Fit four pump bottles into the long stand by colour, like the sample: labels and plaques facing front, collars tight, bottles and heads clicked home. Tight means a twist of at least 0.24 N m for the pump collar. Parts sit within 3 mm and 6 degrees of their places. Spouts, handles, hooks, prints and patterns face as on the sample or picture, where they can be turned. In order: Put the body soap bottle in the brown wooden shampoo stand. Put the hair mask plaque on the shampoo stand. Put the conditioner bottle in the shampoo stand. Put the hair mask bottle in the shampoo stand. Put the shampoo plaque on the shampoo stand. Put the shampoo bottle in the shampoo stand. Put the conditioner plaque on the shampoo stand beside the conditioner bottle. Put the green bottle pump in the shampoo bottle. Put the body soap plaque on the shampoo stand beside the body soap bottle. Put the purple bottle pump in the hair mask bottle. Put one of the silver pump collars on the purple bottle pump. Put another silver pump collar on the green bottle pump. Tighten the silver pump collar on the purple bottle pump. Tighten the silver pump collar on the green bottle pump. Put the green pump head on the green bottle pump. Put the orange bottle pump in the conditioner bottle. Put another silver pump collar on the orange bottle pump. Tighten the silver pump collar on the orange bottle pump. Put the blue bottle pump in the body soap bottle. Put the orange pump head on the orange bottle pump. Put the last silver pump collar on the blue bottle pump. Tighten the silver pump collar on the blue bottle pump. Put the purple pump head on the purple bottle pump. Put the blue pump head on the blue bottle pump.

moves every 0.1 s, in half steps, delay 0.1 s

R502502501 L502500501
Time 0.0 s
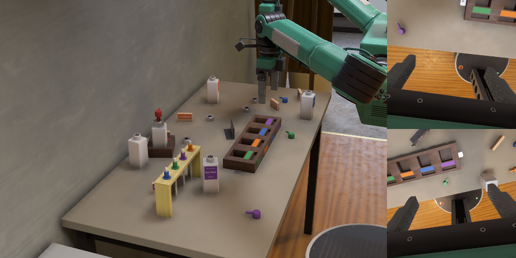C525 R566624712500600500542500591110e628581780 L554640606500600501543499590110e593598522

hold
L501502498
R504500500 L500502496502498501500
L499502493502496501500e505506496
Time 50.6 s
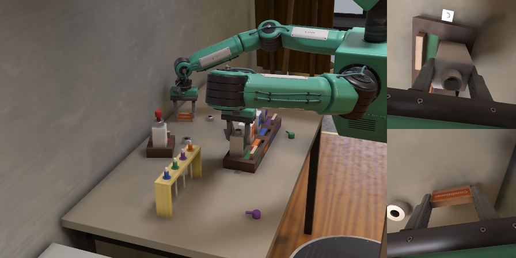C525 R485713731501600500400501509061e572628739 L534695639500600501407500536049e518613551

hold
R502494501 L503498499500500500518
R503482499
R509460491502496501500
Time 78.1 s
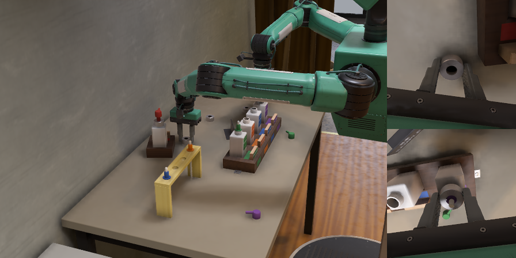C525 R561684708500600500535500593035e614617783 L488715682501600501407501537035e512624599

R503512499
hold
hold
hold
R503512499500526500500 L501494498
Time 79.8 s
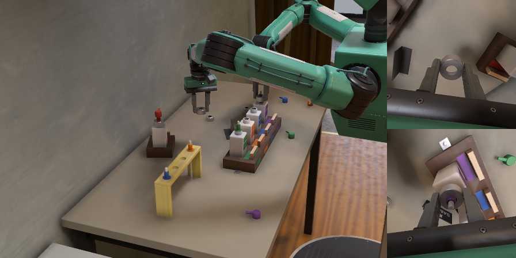C525 R560684708499600500562500421035e614611782 L505674665501600501405501468035e519592575

R503508499500616500500e500496500 L566442440500426500500
R503506499500616500500e499492497 L567460439499424497500
R503506499500616500500 L567482439499424497500
R503506499500616500500 L566506440499426497500e530472453
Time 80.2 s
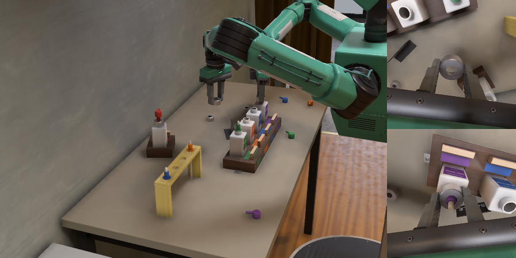C525 R560684708499600500483500401035e614609781 L519663653501600501435501424035e527583561

R503506499499616502500 L562524445498430499500e523480458
R503506499500616500500 L554534452500440500500e508508461
R503504499500616500500 L543536462500452500500e498524467
R503504499500616500500 L529526475500468500500
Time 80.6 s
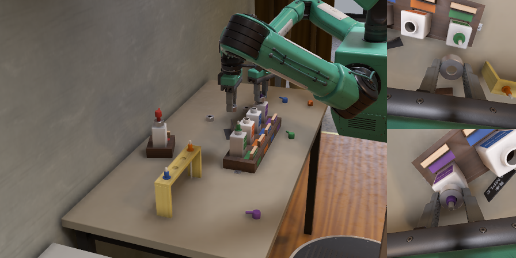C525 R560684708499600501422500438035e614607781 L530667643501600501472501404035e530582554

R503504499499614502500 L518516484498482499500
R503504499499596502500e500486496 L508508493500492500500
R503504499500572500500
R503504499500542500500 L503502499500500500500
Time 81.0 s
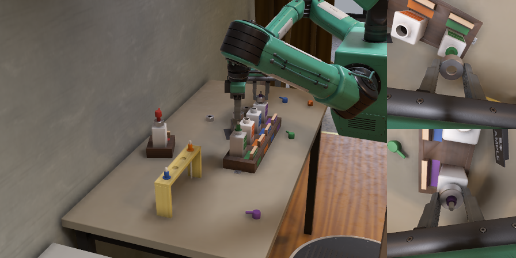C525 R560685708500600501401500511035e614605780 L534671639501600501488501401035e530584552

hold
hold
hold
R503502499500500500513 L502510501
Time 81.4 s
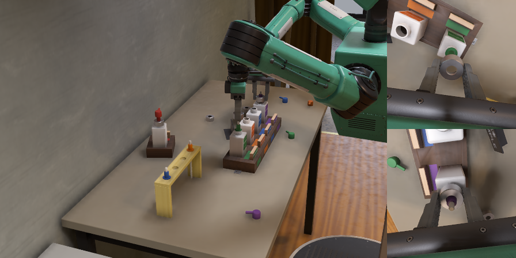C525 R560685708500600501404500529035e614604780 L534671639501600501488501401035e530584552

L504518500
R501500498 L504526500e486522501
R501500498500496500500 L503528499e481536501
R501500498500472500500 L500530500e482532499
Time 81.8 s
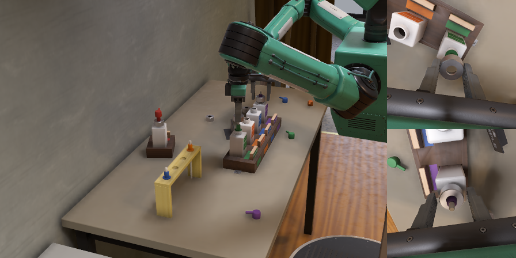C525 R561685708500600500404500529048e614604780 L534674639501600501488501401035e528586552

R502502501500444500500 L501528498
R502500501499416502500 L502524501
R503500499499398502500e503512506 L503520499
R503502499500388500500 L502518501
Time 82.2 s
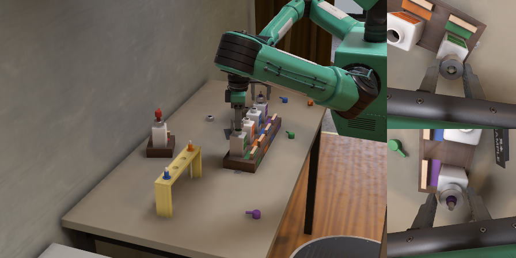C525 R560684708499600500402499483048e614606781 L534680639501600501488501401035e525591553

R501502498502386501500 L503516499
R501502498500386500500e499508502 L503516499
R503502499500384500500 L501514498
R503500499500386500500 L503512499
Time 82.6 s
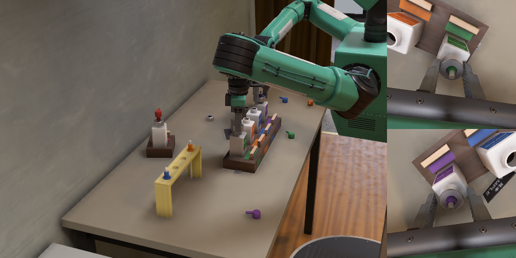C525 R560685708500600500438500422048e614608781 L534683639501600501488501401035e524592554

R503502499500386500500 L502512501
R500502500500386500500e502510505
R500502500500386500500
R500502500500386500500e501508503
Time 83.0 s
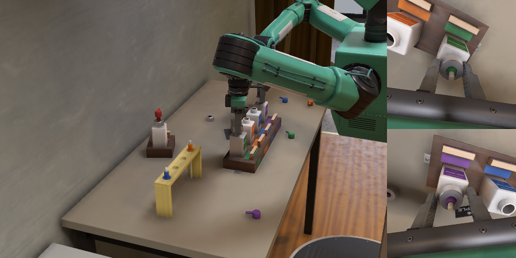C525 R561685708500600500517500401048e614611782 L534683639501600501488501401035e524592554

R500502500500384500500
R502502501500384500500e501508503
R502502501500386500500
R503502499500386500500
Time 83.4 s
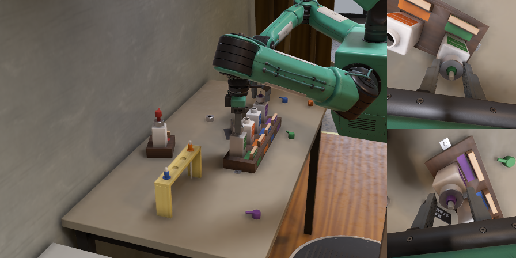C525 R561685708500600500589500455048e614613782 L534683639501600500488500401035e524592554

R501500498500384500500e501508503
R500500500500386500500
R500502500500386500500e501506503
R502502501500386500500
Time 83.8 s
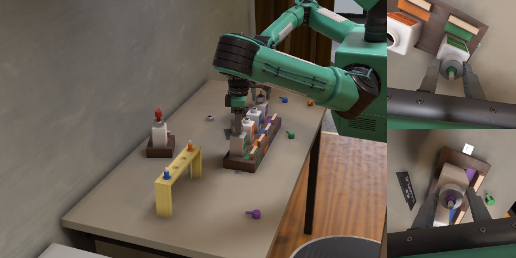C525 R561684708500600500596500527048e614615783 L534683639501600500488500401035e524592554

R502502501500388500500
R500502500500404500500e498504499
R500502500500424500500
R501500498500458500500
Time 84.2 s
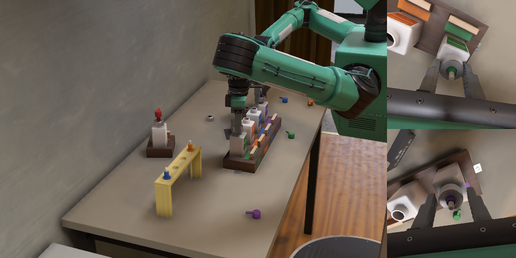C525 R561685708500600500550500587048e614617783 L534683639501600500488500401035e524592554

hold
R502502501500498500500
R502502501500500500477
hold
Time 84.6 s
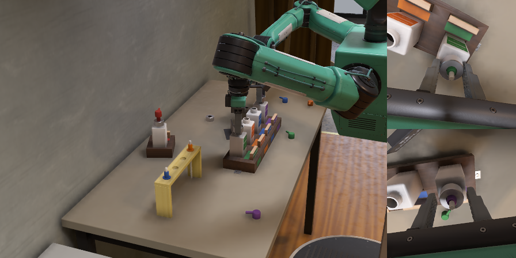C525 R561685708500600500533500594047e614617783 L534683639501600500488500401035e524592554

hold
hold
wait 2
R500502500500528500500 L502512501501522498500
R500502500500560500500 L502512501501548498500
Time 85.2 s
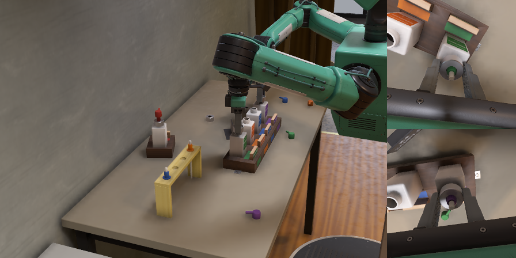C525 R561685708500600500533500594035e614617783 L534683639501600500488500401035e524592554

R500502500500586500500e501492498 L502512501501578498500e494516499
R502504501500602500500 L502512501500600500500e493516496
R502504501500612500500 L502512501500612500500e493520496
R502504501500614500500 L502512501501614498500e492522493
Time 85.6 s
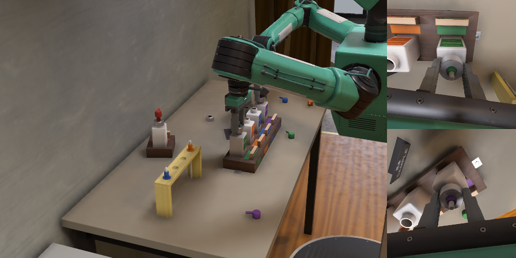C525 R561685708500600500585500553035e614615783 L534683639501600500433501426035e523595553

R502504501500616500500 L502510501500614500500e493520496
R502504501500614500500 L502510501500612500500e493518496
R502504501500616500500 L502510501500614500500e493520496
R502504501500616500500 L502510501500616500500e495518497
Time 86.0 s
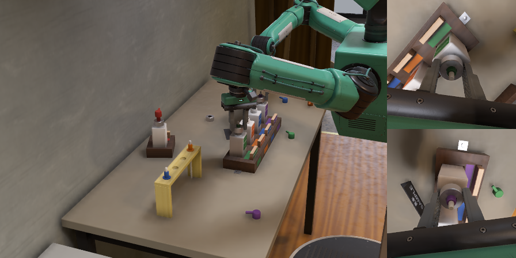C525 R560685708500600500599500484035e614614783 L534683639501600500401501487035e522598552

R504504502500614500500 L502510501500614500500e495518497
R504504502500616500500 L502508501500614500500e495518497
R504504500500616500500 L502508501500614500500e495516497
R504504500500614500500 L502508501500614500500e496514498
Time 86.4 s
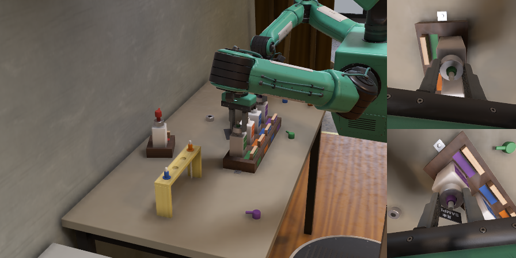C525 R560685708499600500553500415035e614612782 L534684639501600501423500564035e521601551

R504504500500614500500 L502508501500614500500e496514498
R504504500500614500500 L502506501499614502500e495518502
R504504500500614500500 L502506501499614502500
R503504499500614500500 L502506501500614500500e496512498
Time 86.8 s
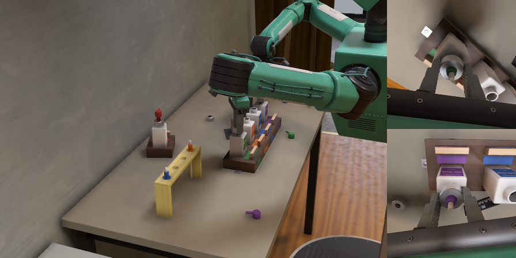C525 R560685708499600500473500404035e614609781 L534684639501600501495499600035e521604550

R503504499500614500500 L502506501500614500500
R504504497499614502500 L502506501500614500500
R504504497500616500500 L502504501500614500500e497510501
R504504497500610500500 L502504501499610502500
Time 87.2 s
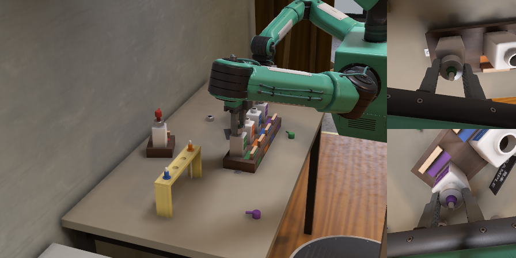C525 R560685708499600500411500455035e614607781 L534684639501600501569498572035e520607549

R503504499499594502500 L502504501499592502500
R503504499500574500500e501490498 L502504501500568500500
R501504498500544500500 L502504501500538500500
hold
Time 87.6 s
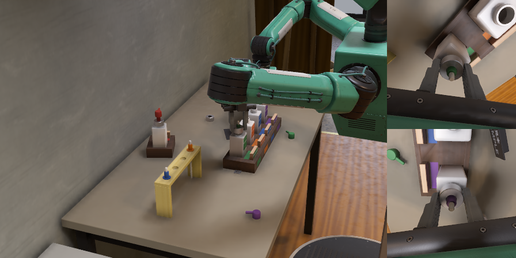C525 R561685708500600501402500522035e614605780 L534684639501600501599499515035e520608549

hold
hold
R501502498499500502513 L502502501499500502513
hold
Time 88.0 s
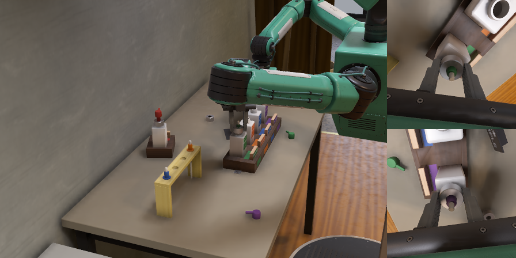C525 R561685708500600501404500530035e614605780 L534684639501600501600499509035e520609549

hold
R503500499500494500500 L503500499500496500500
R503500499500476500500 L503500499500478500500e501494503
R503500499500452500500 L500500500500454500500
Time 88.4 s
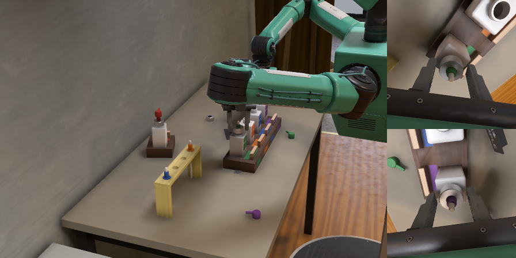C525 R561685708500600500403499523048e614605780 L534684639501600501599499515048e520608549

R503502499500422500500 L500500500502424501500e503490499
R503502499500400500500 L503502499502402501500
R501502498502390501500e499508502 L503502499500390500500e501488503
R500502500502386501500 L503502499500386500500
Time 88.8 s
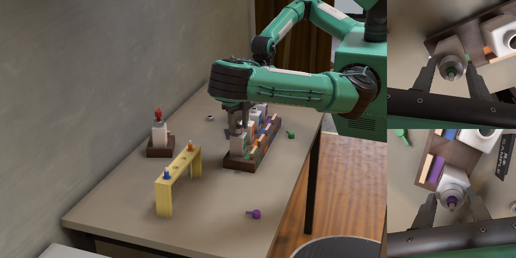C525 R561685708500600500405500468048e614607781 L534684639500600501576499565048e520607549

R502502501500386500500 L500500500500388500500e503486504
R503502499500388500500 L503502499500390500500
R501500498500386500500e501508503 L503502499500388500500e502486505
R501500498500386500500 L503500499502388501500
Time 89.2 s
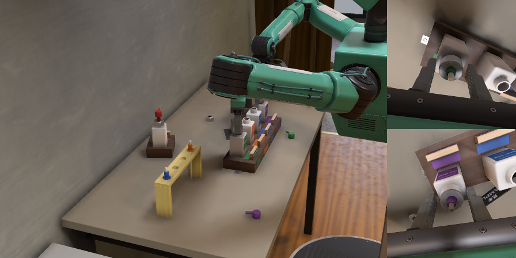C525 R561685708499600500470500405048e614610782 L534684639501600500494500600048e521604551

R503502499500386500500e501508503 L500500500502388501500e504486502
R503502499500386500500 L501502498500388500500
R502500501499388502500 L503502499500388500500e503484504
R500502500499386502500 L503500499502388501500
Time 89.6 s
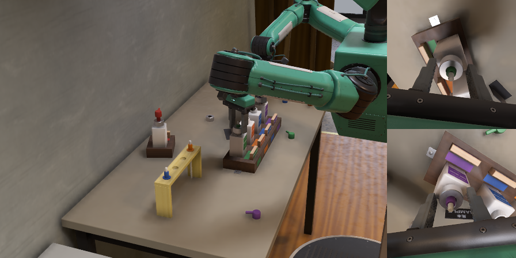C525 R560685708499600500550500414048e614613782 L534684639501600500423500563048e521601551

R503502499500388500500e499506502 L502500501502390501500e504484505
R503502499500386500500 L500502500500388500500
R503500499500386500500 L500502500500388500500e503484506
R502502501500386500500 L503502499500388500500
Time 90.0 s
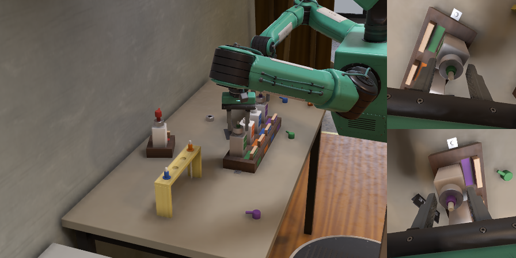C525 R561685708500600499595500468048e614614783 L534684639501600500400501498048e522599552

R500502500500386500500e498504499 L503500499502388501500e506482506
R503502499500386500500 L503500499502388501500
R503500499500386500500 L503500499500386500500e506480506
R503502499500386500500 L503502499500388500500
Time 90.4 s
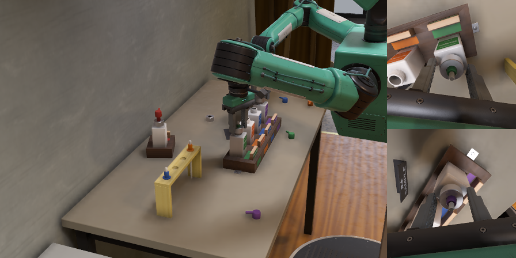C525 R561685708500600500582500557048e614616783 L534684639501600501441501419048e523594553

R500502500500388500500e499504502 L500502500500390500500
R503502499500392500500 L501502498500392500500e497508496
R503500499502408501500 L501500498500410500500
R501502498500434500500 L503502499500436500500
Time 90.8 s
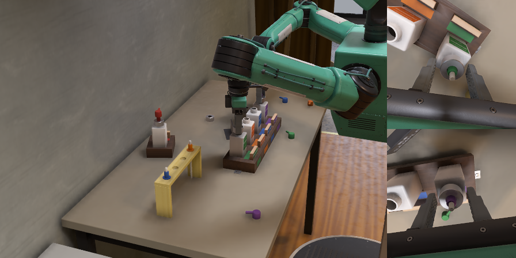C525 R561685708500600500520500598048e614618783 L534684639501600501512500401048e523594553

R500502500500464500500 L502500501500464500500
R502502501
R503500499
R503500499500500500477 L503502499500502500477
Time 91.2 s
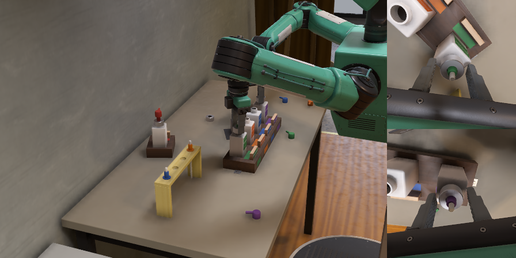C525 R561685708500600500504500600048e614618783 L534684639501600501528500404048e524594553

hold
hold
hold
R501502498500504500500 L502500501500504500500
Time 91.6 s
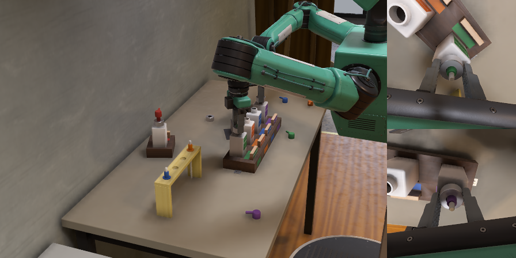C525 R561685708500600500503500600034e614618783 L534684639501600501527500404035e524594553

R501502498500524500500 L502502501502522501500
R503502499499548502500e501492498 L502502501502546501500
R503502499499578502500 L502502501500578500500
R503504499500600500500 L502502501500600500500
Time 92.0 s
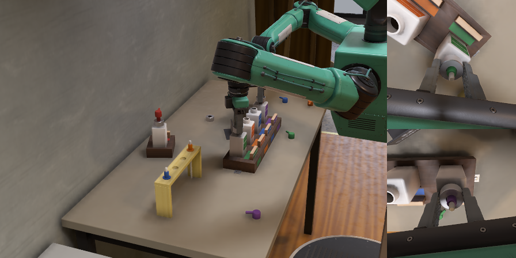C525 R561685708500600500536500593034e614617783 L534684639501600500495500400035e523596553

R502504501500612500500 L502504501500612500500e494516494
R502504501500614500500 L502504501500614500500
R502504501500614500500e501490498 L502504501500614500500e496514495
R502504501500614500500 L502504501500612500500
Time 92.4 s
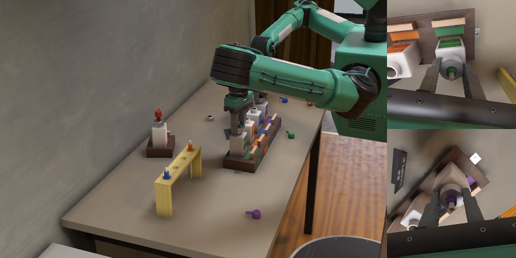C525 R560685708500600500593500538034e614616783 L534684639501600500424501435035e522599552

R502504501500616500500 L502504501500614500500e496514495
R502504501500616500500 L502504501500614500500
R502504501500612500500e501490498 L502504501500614500500e496512495
R502504501500612500500 L502504501500614500500
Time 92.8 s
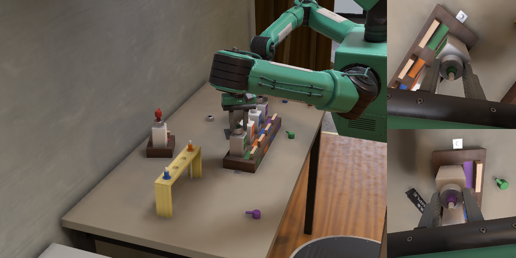C525 R560685708500600499590500457034e614614783 L534684639501600500401501510035e521602551

R503504499500616500500 L502504501500614500500e496512498
R503504499500614500500 L502504501500612500500
R504504500500614500500 L502504501500614500500e497512496
R504504500500612500500e498488495 L502504501500614500500
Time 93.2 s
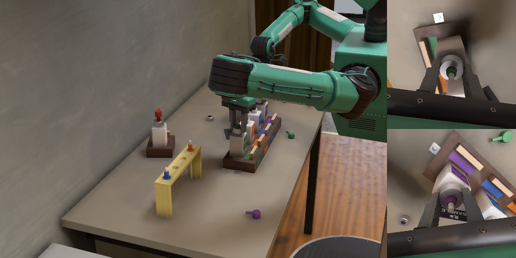C525 R560685708499600500538500408034e614613782 L534684639501600501432500574035e521604551

R503504499500614500500 L502504501500614500500
R503504499500614500500 L502504501500612500500
R503504499500616500500e497488496 L502504501500614500500e498510499
R503504499500614500500 L502504501500616500500
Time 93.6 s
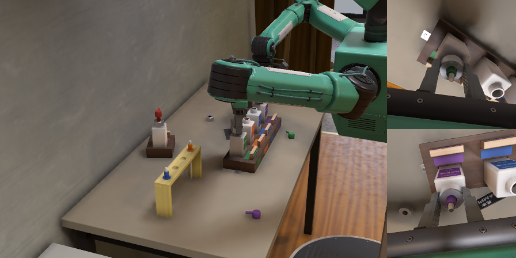C525 R560685708499600500457499410034e614611782 L534684639501600501508499600035e520607550

R503504499500612500500 L502504501500614500500e497508496
R503504499500614500500 L502504501500614500500
R503504499500616500500e497486494 L502504501500616500500e498508499
R503504499498610499500 L502504501500610500500
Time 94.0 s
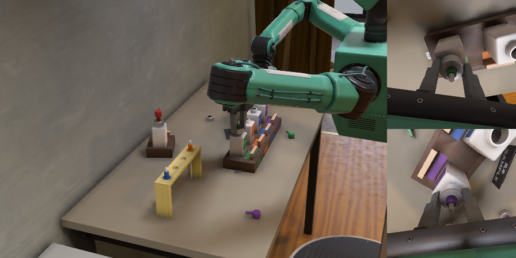C525 R560686708499600501402499480034e614608781 L534684639501600501585499553035e520609549

R503504499498590499500 L502504501502590501500
R503504499500566500500 L502504501502566501500
R503504499500538500500 L502504501500538500500
hold
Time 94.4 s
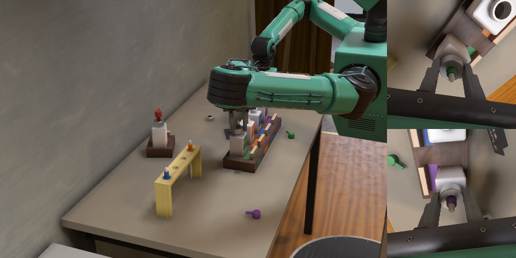C525 R560686708499600501404499528034e614606780 L534684639501600501600499508035e520611549

hold
hold
R501502498500498500514 L502502501500500500513
hold
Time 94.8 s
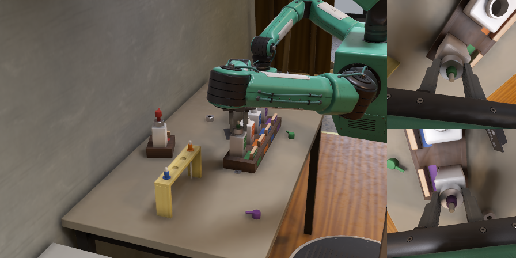C525 R561686708499600501405499531036e614606780 L534684639501600501600499505035e519611549

hold
R503500499500496500500 L503502499502496501500e502492501
R503500499500476500500 L503500499502478501500
R503500499500450500500 L501500498500452500500
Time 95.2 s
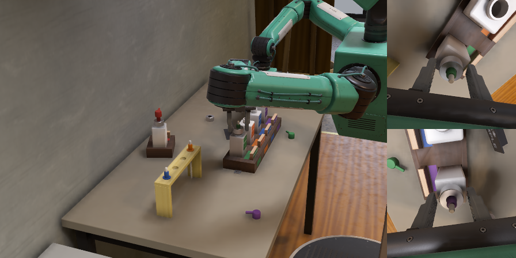C525 R561686708499600501404499528048e614606780 L534684639501600502600499508048e519610549

R502502501500418500500e500506500 L501502498500422500500
R500502500500396500500 L501502498500400500500e503490504
R501500498500388500500 L503500499500390500500
R503500499500386500500 L502500501500386500500e501490507
